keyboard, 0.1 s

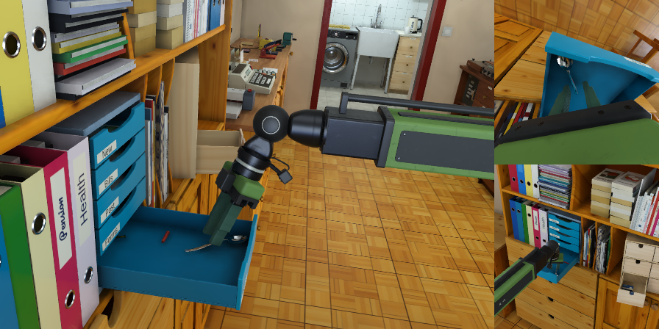R -30 497 778, -39 91 -17, 40 0 -92, 30. Camera 1461, 3 39 92, 100 -8 0

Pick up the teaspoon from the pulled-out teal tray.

> a1 w2
